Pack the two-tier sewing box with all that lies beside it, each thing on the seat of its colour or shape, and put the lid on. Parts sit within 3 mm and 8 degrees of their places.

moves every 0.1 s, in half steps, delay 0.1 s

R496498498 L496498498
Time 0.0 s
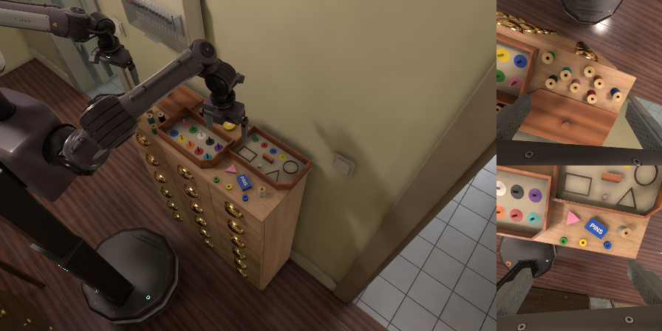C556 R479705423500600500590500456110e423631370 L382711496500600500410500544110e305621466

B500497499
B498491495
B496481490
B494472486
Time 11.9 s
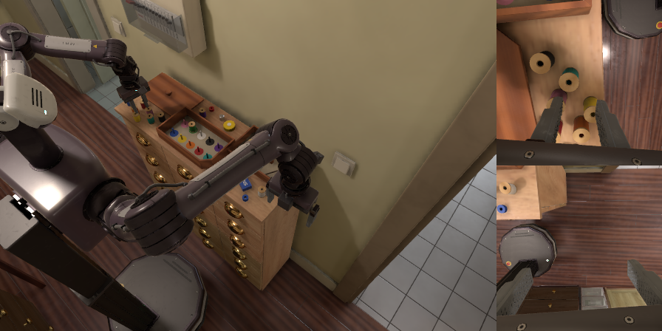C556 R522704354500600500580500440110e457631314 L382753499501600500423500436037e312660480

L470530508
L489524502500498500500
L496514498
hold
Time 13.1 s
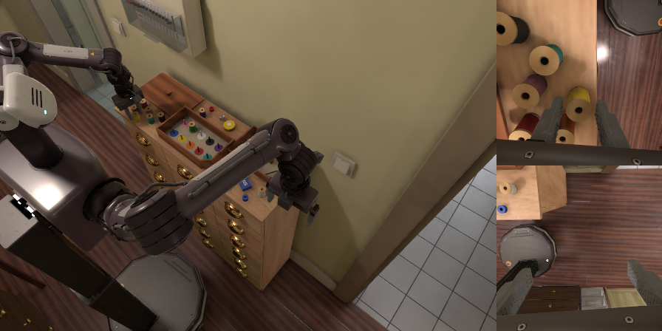C556 R522705354500600500580500440110e457631314 L377766501500600500425500434037e310668482

hold
L497498497500500500486
hold
hold
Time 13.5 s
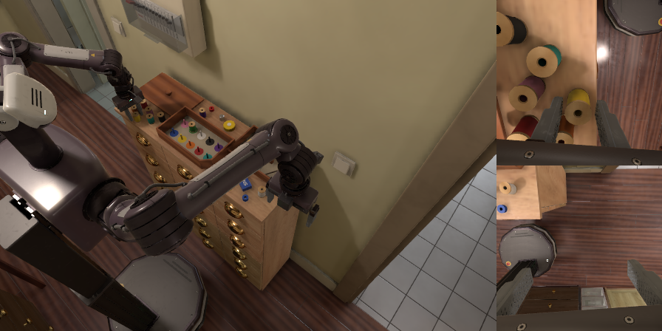C556 R522704354500600500580500439110e457631314 L377766500500600500425500434037e310668482

hold
L497500500
hold
L497498500500500500496
L499484499
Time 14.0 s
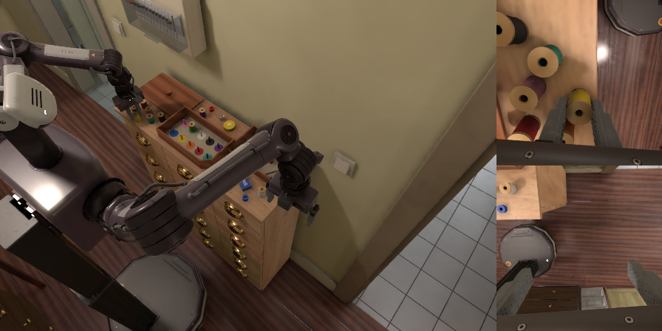C556 R522705354500600500580500440110e457631314 L377766500500600500425500434027e311668483

L503466495500502500500
L512448489500506500500
L526438482500508500500
L551448467500514500500
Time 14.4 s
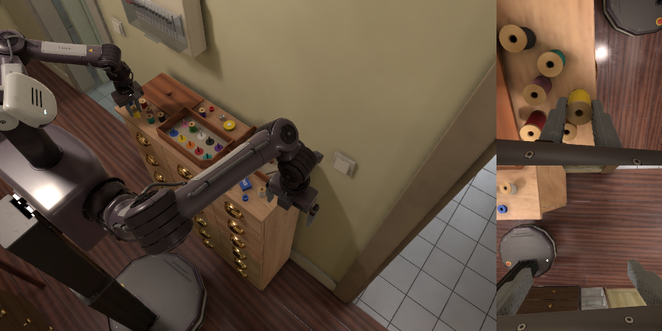C556 R522704354500600500580500440110e457631314 L380756499500600500422500437027e311664481

L573464456500522500500
L583474449500526500500
L588474448500526500500e582472496
L586478447500526500500e588474491
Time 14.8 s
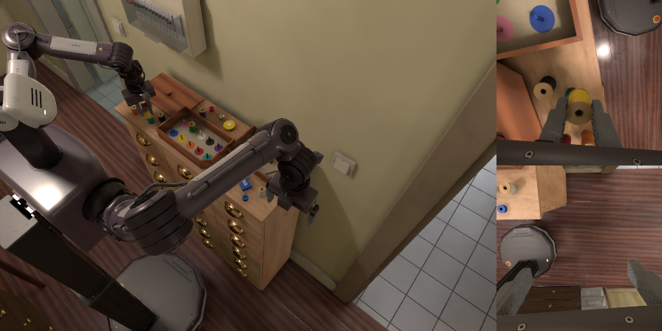C556 R522705354500600500580500440110e457631314 L398749488500600500412500453027e327658481

L585482445499526499500e588482488
L585486445499528499500
L583490449500526497500
L573504456500522497500
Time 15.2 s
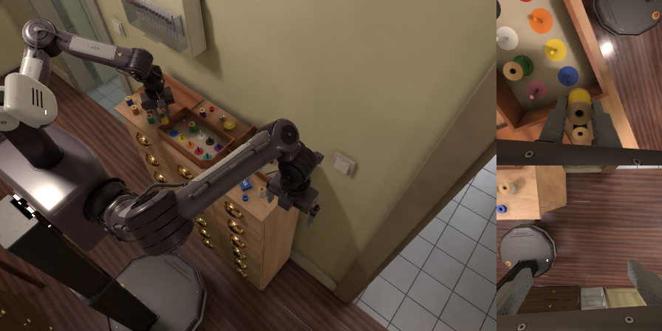C556 R522705354500600500580500439110e457631314 L418746476500600500404500472027e346655478

L557518465500518500500
L534522478500512500500
L513522488
L500512497
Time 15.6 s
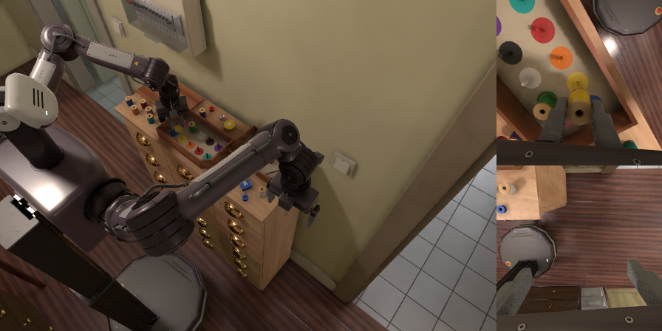C556 R522705354500600500580500440110e457631313 L427751471500600500402500481027e356657476

hold
hold
hold
L500520500
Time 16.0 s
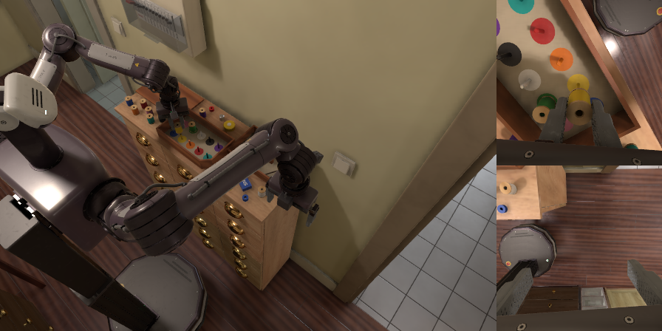C556 R522704354500600500580500440110e457631314 L427751471500600500402500481027e356657476

L500540500
L497544500
L496540501
L494534500
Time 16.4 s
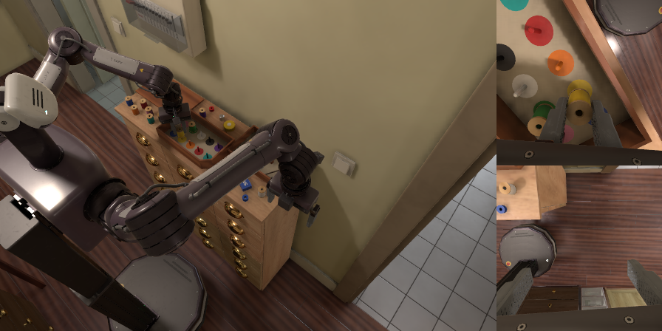C556 R522705354500600500580500440110e457631314 L428761471500600500402500481027e359662477

L494524500501502499510
L496512498
L496504498500500500500
hold
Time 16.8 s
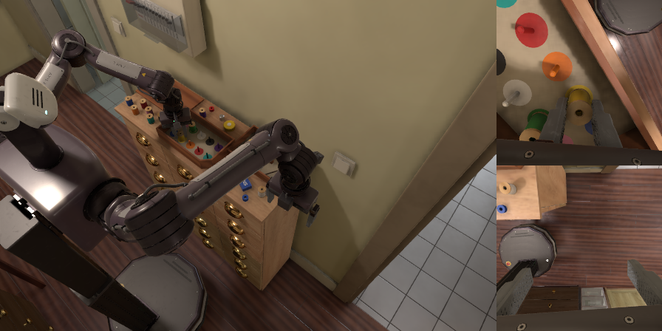C556 R522705354500600500580500440110e457631313 L427764471500600500402500481032e359664477

hold
hold
L497498500
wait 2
L497484500
L494468503
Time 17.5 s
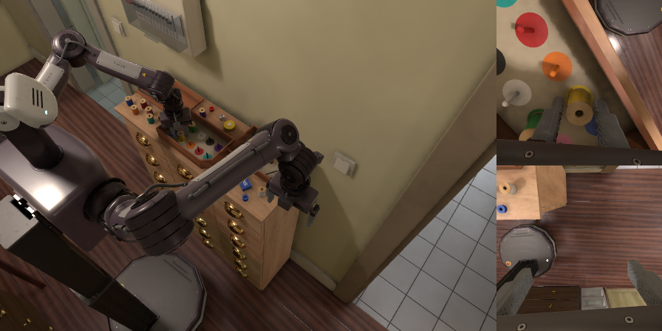C556 R522705354500600500580500440110e457631314 L427764471500600500402500481037e359663477

L482454510499494499500
L465448521500488500500
L444462537500482500500
L428480549500476500500
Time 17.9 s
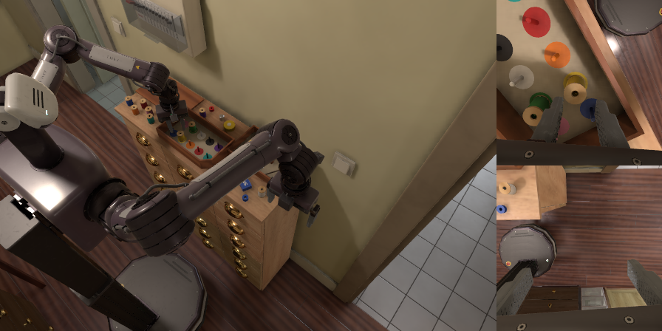C556 R522705354500600500580500440110e457631313 L423754474500600500403500475037e350659479

L419492557500474500500
L415496561500472500500
L413498559500472500500e429502507
L415498558500472500500
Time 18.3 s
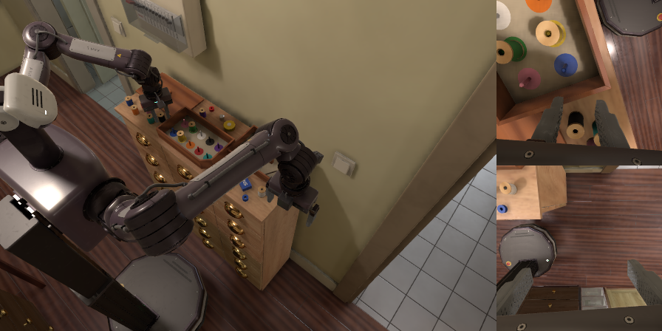C556 R522704354500600500580500440110e457631314 L407753486501600500409501458037e336659482

L416498556500472500500
L415498558499472501500
L416498559500472500500
L420502558501472501500
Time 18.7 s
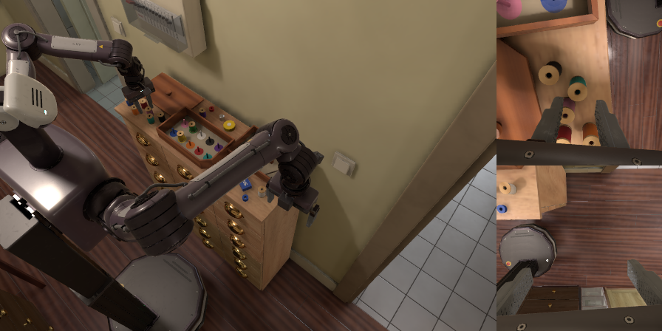C556 R522705354500600500580500439110e457631314 L387752500501600499422500437037e316662482

L432514547501478501500
L450526534500484500500
L471530518500490500500
L487524506
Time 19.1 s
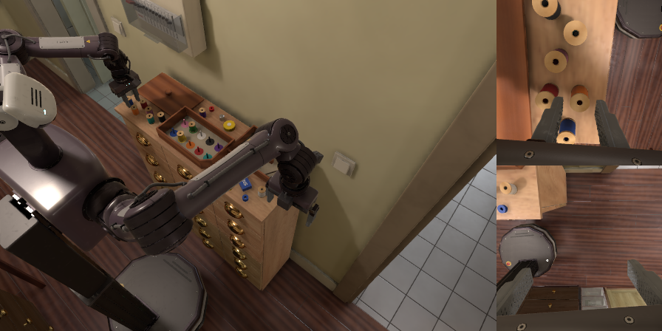C556 R522704354500600500580500440110e457631314 L375755510501600500432500427037e309665481

L497512500
L499502499
hold
hold
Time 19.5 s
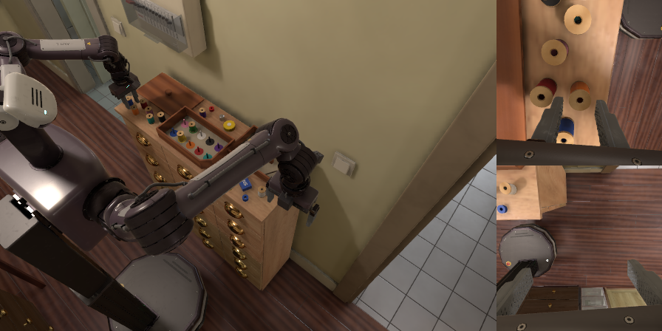C556 R522705354500600500580500440110e457631314 L373759511500600500433500426037e308667482

L497500497500498500500
hold
L499508499e510496502
L499524499
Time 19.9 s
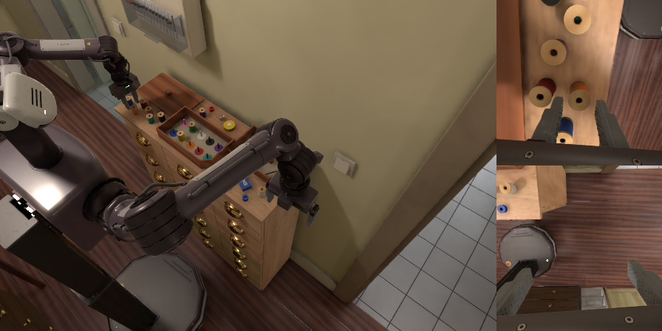C556 R522704354500600500580500440110e457631314 L373759510500600500434500425037e309667482

L499532499
L496532498
L496522498
L496510498
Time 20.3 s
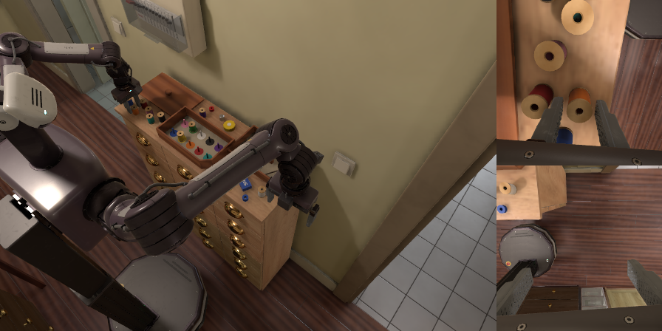C556 R522705354500600500580500440110e457631314 L373766510500600500434500425037e310669483

hold
Le503508503
L499498499500500500486
hold
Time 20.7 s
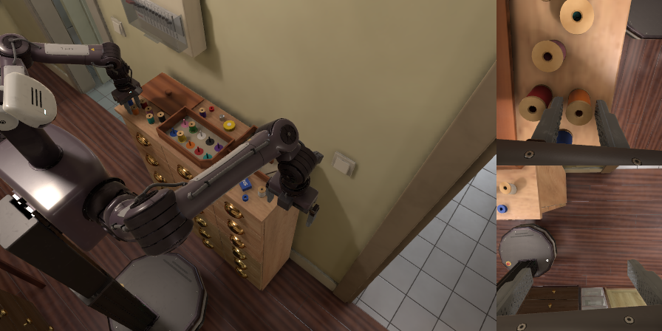C556 R522704354500600500580500439110e457631314 L373767510500600500434500425037e310669483

hold
hold
hold
hold
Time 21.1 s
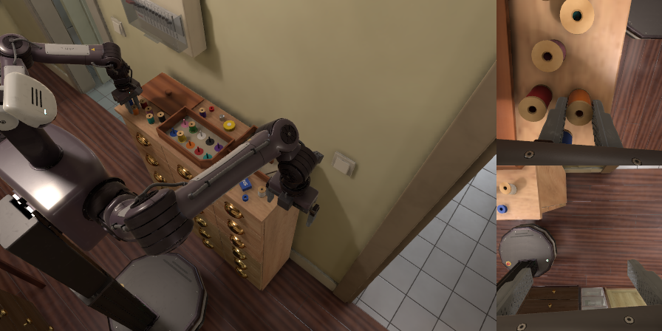C556 R522705354500600500580500440110e457631314 L373767510500600500434500425027e310670483

L500490497
L502476496501502499500
L509460489501504499500
L518444481500506500500
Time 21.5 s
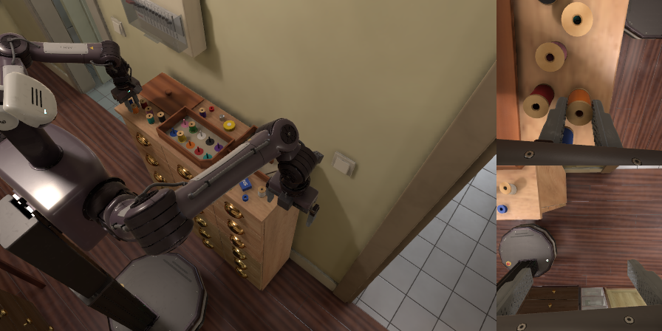C556 R522704354500600500580500440110e457631314 L374762509501600500433501426027e309668482

L536442471499512501500
L555458456499516501500
L568474447500520500500
L575482440500524500500e564478502
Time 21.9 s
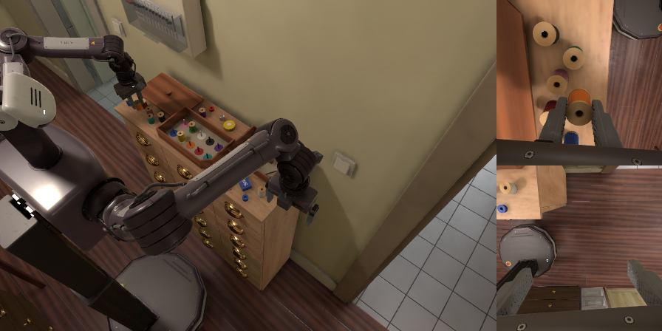C556 R522704354500600500580500439110e457631314 L384753502500600500426500433027e314664482

L577482439500524500500e572476500
L577480439500524500500e572480497
L577484436499524499500e575484494
L577488436499524499500
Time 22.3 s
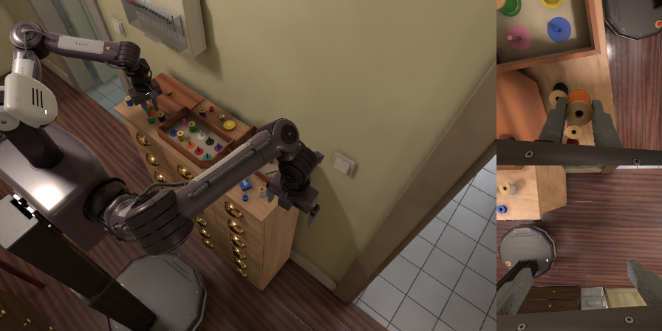C556 R522705354500600500580500440110e457631314 L402749489500600500415500448027e328659482

L577490439501524499500
L578492440501524499500
L578492440499524499500
L577492439499524499500
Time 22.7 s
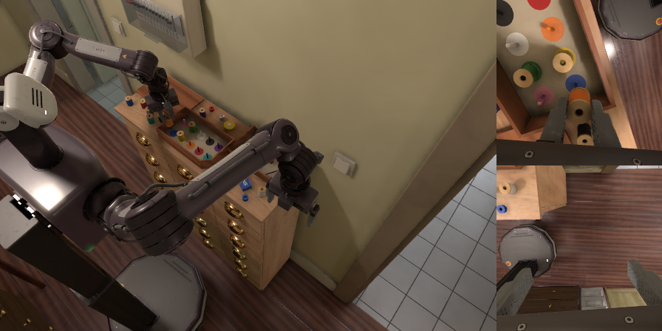C556 R522705354500600500580500440110e457631314 L422747474500600500406500467025e350656478

L568498444500522500500
L555512453500518500500
L539522468499512499500
L518524484500506497500
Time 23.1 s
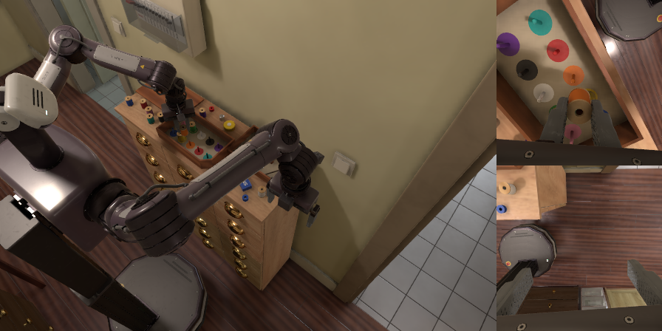C556 R522705354500600500580500440110e457631313 L435749464499600500402499479025e362657473

L503516495
L499506499
hold
hold
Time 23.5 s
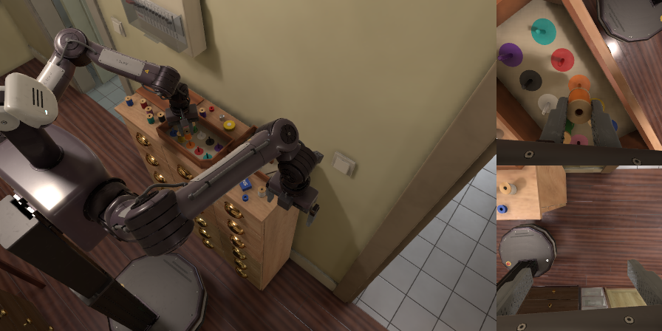C556 R522704354500600500580500440110e457631313 L437752463500600500402500481025e365659472

hold
hold
L496518501
L496536504
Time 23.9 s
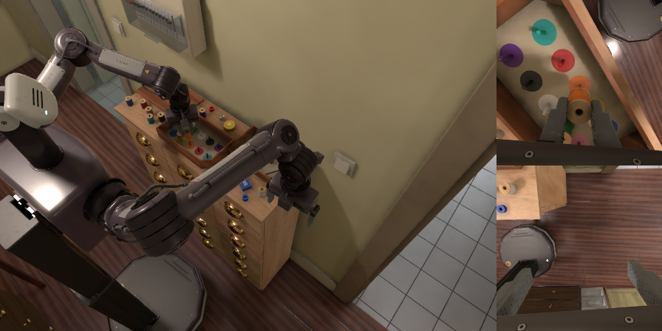C556 R522705354500600500580500439110e457631313 L437752462500600500402501481025e365659472

L494544503
L496540501
L497534500
L497524500500502500512
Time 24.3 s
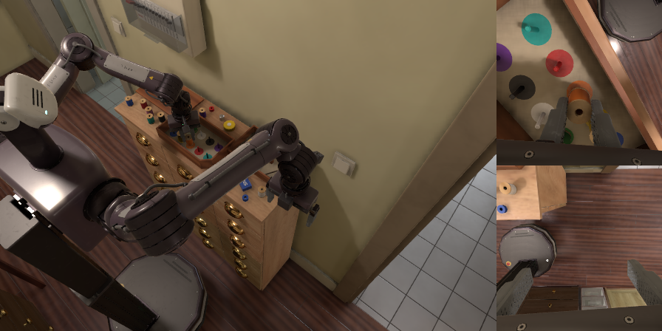C556 R522705354500600500580500440110e457631314 L437762463500600500402500481025e367665473

L496514498
hold
hold
hold
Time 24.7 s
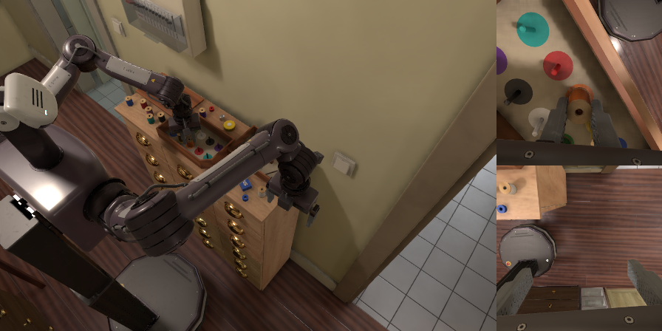C556 R522705354500600500580500439110e457631313 L437764463500600500402500482032e368666473

hold
hold
hold
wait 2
L496484501
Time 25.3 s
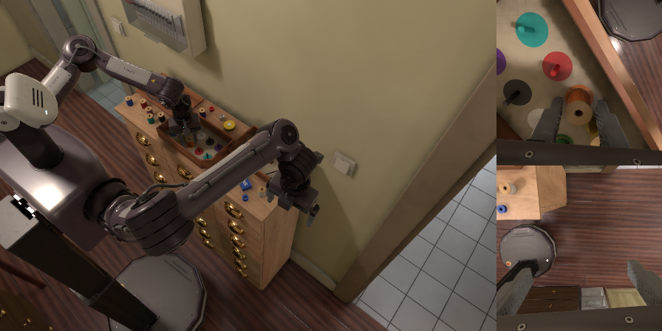C556 R522705354500600500580500440110e457631313 L437764463500600500402500482037e368666473

L494468503500498500500
L484454512500494500500
L469448525500492500500
L452462546500486500500
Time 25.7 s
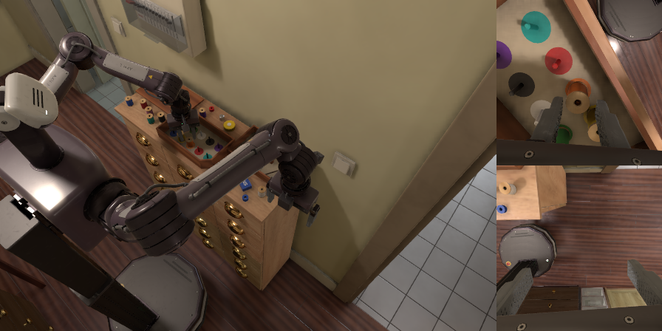C556 R522705354500600500580500440110e457631313 L435757465500600500402500479037e363661475

L436482560500480500500
L428494570500476500500
L427494571500476500500e437496519
L425496572500476500500e438496515
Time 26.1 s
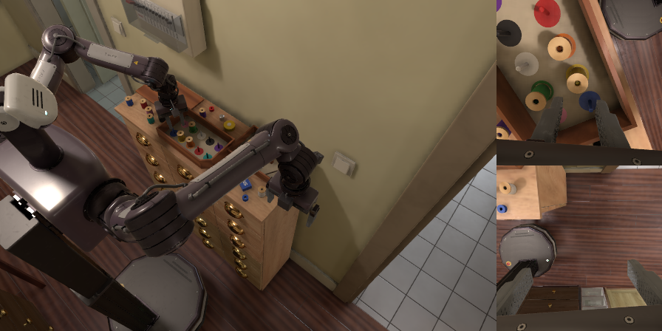C556 R522704354500600500580500439110e457631314 L423753477500600500406500466037e352660479

L427498571500476500500
L425498570500476500500
L425498570500476500500
L425498572500476500500
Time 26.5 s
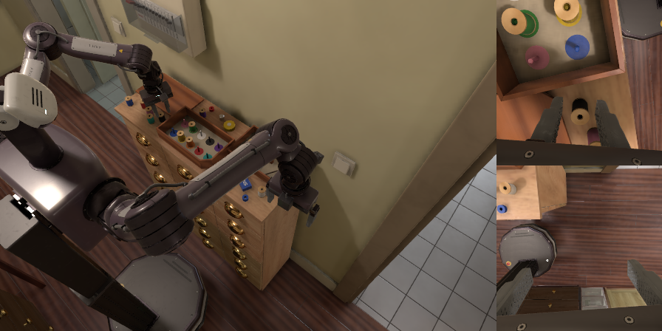C556 R522705354500600500580500439110e457631313 L407752493500600500414500449037e336660482

L425498572501476501500
L428498573501476501500
L430500568500476500500
L440514556500480500500
